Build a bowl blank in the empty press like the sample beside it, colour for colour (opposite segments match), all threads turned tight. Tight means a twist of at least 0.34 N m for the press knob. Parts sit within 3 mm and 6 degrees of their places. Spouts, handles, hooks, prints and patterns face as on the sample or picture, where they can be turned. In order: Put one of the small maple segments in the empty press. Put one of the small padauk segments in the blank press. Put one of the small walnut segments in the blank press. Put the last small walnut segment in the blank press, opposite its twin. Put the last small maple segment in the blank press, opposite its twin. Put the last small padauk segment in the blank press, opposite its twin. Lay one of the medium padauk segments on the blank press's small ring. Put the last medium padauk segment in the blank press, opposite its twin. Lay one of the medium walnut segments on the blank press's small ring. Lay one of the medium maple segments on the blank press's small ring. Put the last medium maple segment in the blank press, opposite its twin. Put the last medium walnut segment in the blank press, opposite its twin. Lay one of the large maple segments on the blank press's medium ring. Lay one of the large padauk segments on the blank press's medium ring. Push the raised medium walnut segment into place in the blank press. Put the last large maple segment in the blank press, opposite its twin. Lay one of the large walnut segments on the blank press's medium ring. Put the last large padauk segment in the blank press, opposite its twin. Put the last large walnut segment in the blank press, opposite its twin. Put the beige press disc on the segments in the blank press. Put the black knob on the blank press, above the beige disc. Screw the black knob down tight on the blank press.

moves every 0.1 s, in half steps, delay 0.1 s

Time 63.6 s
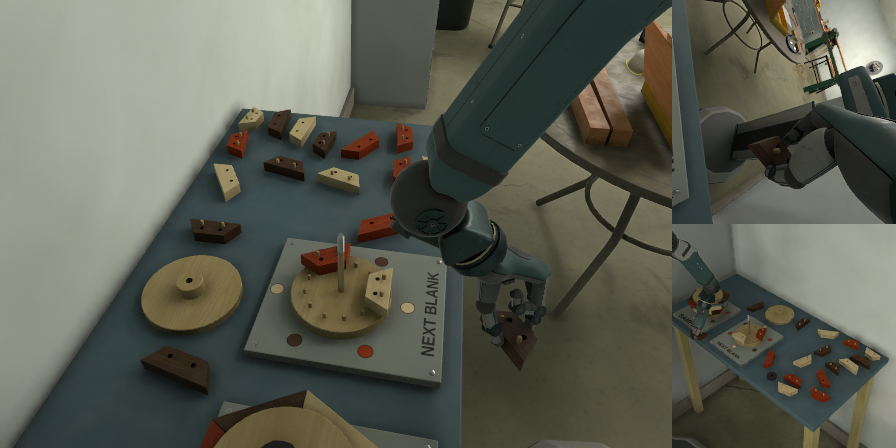C542 R554628346512594468593500536018t515524624i515567625m506545563e571504346

B519499463
R501500503t501526492 B523499455
B526499449
B529498443
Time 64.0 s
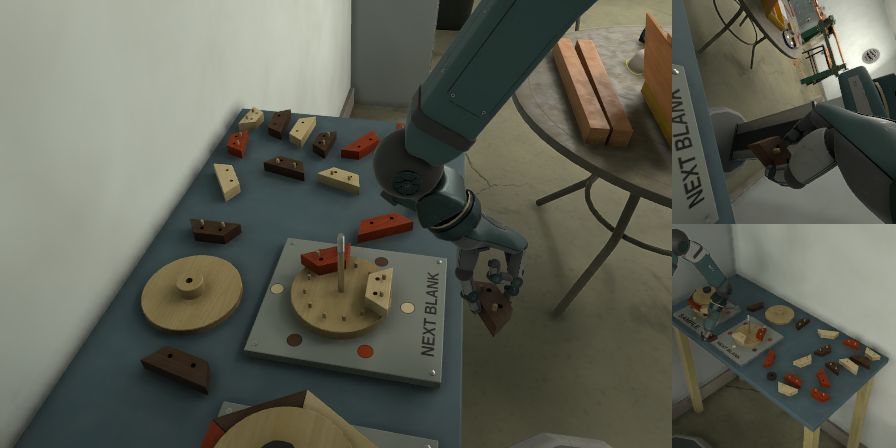C542 R549628360509594467597500526018t515524624i515567625m506545563e567504358

B532498436
B535498431
B538497427
R501500503 B540497422
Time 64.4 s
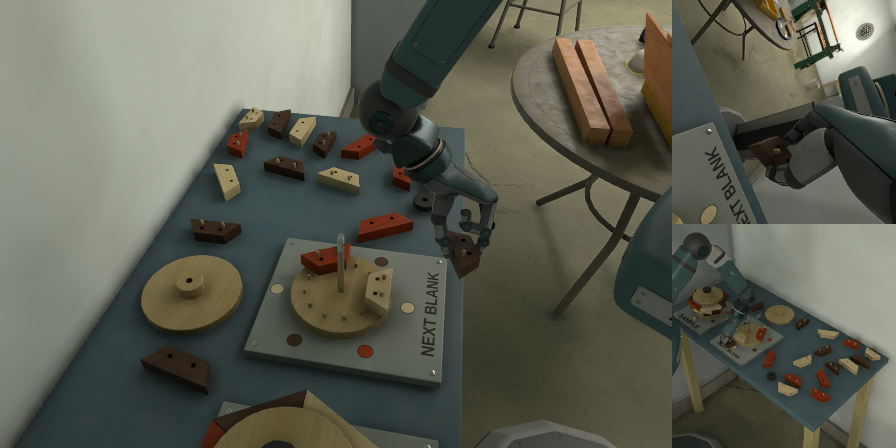C542 R545628385502594466600500508018t514524624i515567625m506545563e562504380

B541497419
B542497418
B543496414
B543496414
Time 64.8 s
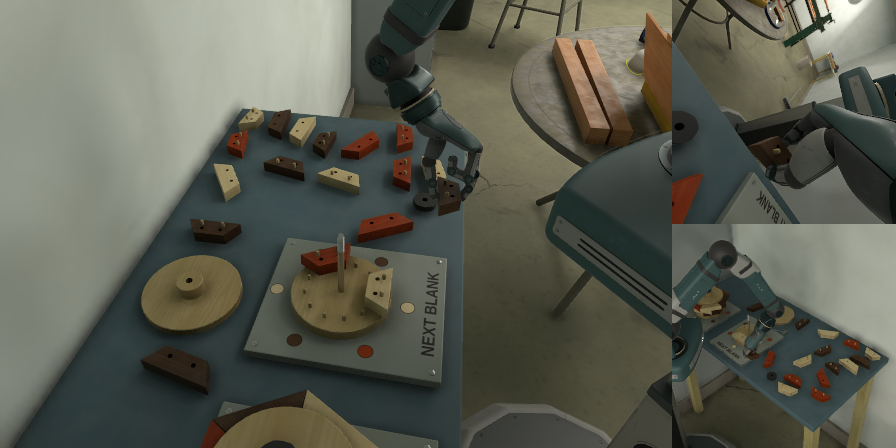C542 R547628418494594466599500484018t514524624i515567625m506545563e562504410

B543496415
B543496418
B542496419
B541497421
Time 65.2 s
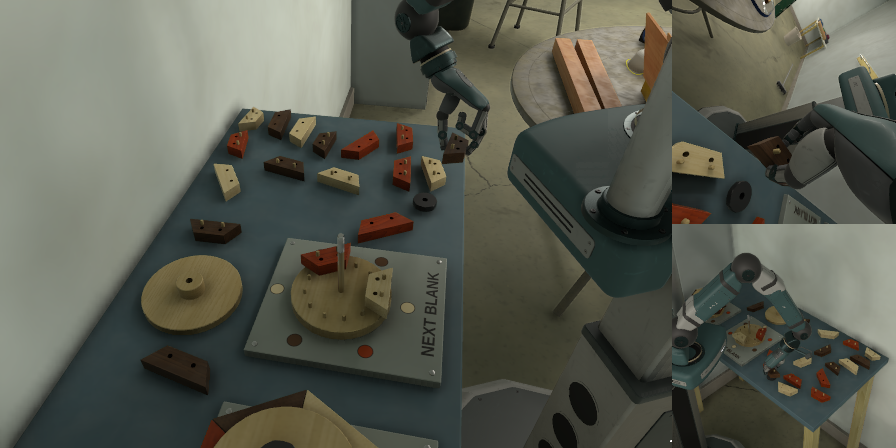C542 R558628452486594469592500460018t514524624i515567625m506545563e570504440

B539497424
B537497428
B534497432
B531498440
